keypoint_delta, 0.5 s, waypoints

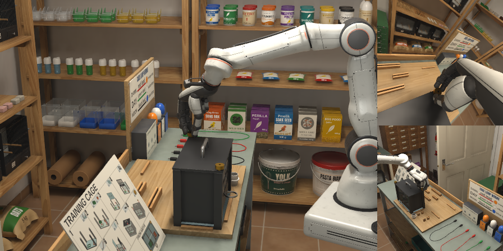R 7 645 1830, 0 100 -1, -52 0 85, 16, tips 21 49 176, 34 86 178, 9 86 177, -14 61 79, -31 60 72. Base. Camera 889, 0 32 95, 100 1 0

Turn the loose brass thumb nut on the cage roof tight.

R498500499474500513526500491t503525491i497488496m499488495r500500500l501500500 B500500500
